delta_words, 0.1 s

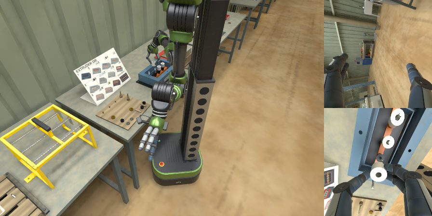R -66 829 1450, 2 100 -4, 99 -3 -14, 25, tips 0 -21 145, 12 21 146, -12 21 146. L -46 600 400, -27 34 -90, 10 94 33, 126, tips 0 75 145, 12 -74 147, -12 -74 147. Base. Camera 1846, 1 68 73, 100 -1 0

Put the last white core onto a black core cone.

R right 11 down 14 near 1 tipaway 3 cw 4 tipleft 1 close 15t500511497i500491497m500490497 L right 0 tipaway 0 B500500500
